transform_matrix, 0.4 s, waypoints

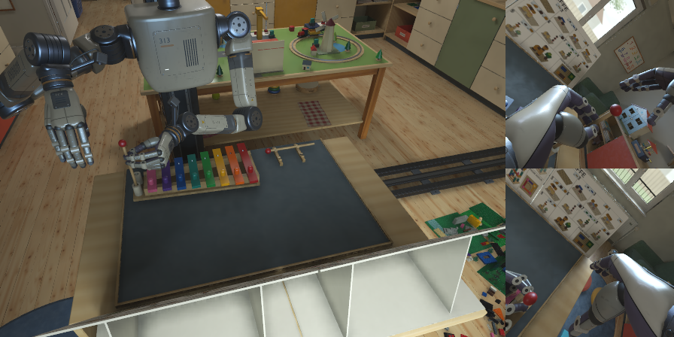R 536 -321 251, 0 0 -100, 100 0 0, 96, tips 15 -12 123, 21 106 124, 4 106 125, -13 107 122, -28 104 102. L 493 -241 157, 12 -99 1, -99 -12 1, 3, tips 15 -37 123, 23 -54 125, 6 -55 125, -10 -43 56, -22 -42 51. Base. Camera 1250 -183 720, -69 28 -66, 38 93 0
right matrix: 0.000 1.000 0.000 0.536 1.000 0.000 0.000 -0.321 0.000 0.000 -1.000 0.251; gripper: 0.096; thumb: 0.015 -0.012 0.123; index: 0.021 0.106 0.124; middle: 0.004 0.106 0.125; ring: -0.013 0.107 0.122; little: -0.028 0.104 0.102
left matrix: 0.007 -0.992 0.123 0.493 0.016 -0.123 -0.992 -0.241 1.000 0.008 0.015 0.157; gripper: 0.003; thumb: 0.015 -0.037 0.123; index: 0.023 -0.054 0.125; middle: 0.006 -0.055 0.125; ring: -0.010 -0.043 0.056; little: -0.022 -0.042 0.051
base: 0.000 0.000 0.000

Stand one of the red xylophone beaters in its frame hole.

left matrix: 0.006 -0.992 0.123 0.492 0.015 -0.123 -0.992 -0.240 1.000 0.008 0.015 0.146; gripper: 0.000; thumb: 0.017 -0.051 0.118; index: 0.022 -0.046 0.122; middle: 0.005 -0.047 0.121; ring: -0.010 -0.042 0.056; little: -0.021 -0.041 0.051
